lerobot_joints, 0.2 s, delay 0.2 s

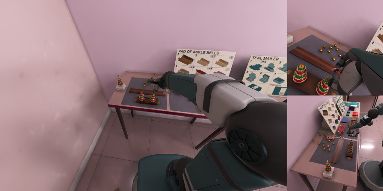R joints -9 -5 124 21 27, 520 99 117, 7 28 -96, 98 -21 1, 0, tips 18 38 106, 19 57 107, 6 43 67. Torso joints 476. Base. Camera 21 173 579, 70 0 -71, 0 -100 0
{"j1.pos": -8.7, "j2.pos": -4.9, "j3.pos": 123.9, "j4.pos": 20.5, "j5.pos": 26.6, "grip.pos": 0, "thumb_x.pos": 17.6, "thumb_y.pos": 38.0, "thumb_z.pos": 106.0, "index_x.pos": 18.8, "index_y.pos": 56.5, "index_z.pos": 107.4, "middle_x.pos": 6.5, "middle_y.pos": 43.4, "middle_z.pos": 67.0, "t1.pos": 475.8, "forward.pos": 0.0, "left.pos": 0.0, "turn_left.pos": 0.0}

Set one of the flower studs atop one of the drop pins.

{"j1.pos": -9.3, "j2.pos": -4.7, "j3.pos": 124.7, "j4.pos": 19.9, "j5.pos": 27.0, "grip.pos": 0, "thumb_x.pos": 17.7, "thumb_y.pos": 39.8, "thumb_z.pos": 105.4, "index_x.pos": 19.2, "index_y.pos": 54.6, "index_z.pos": 106.4, "middle_x.pos": 6.4, "middle_y.pos": 43.5, "middle_z.pos": 66.9, "t1.pos": 475.8, "forward.pos": -0.2, "left.pos": 0.0, "turn_left.pos": 0.0}
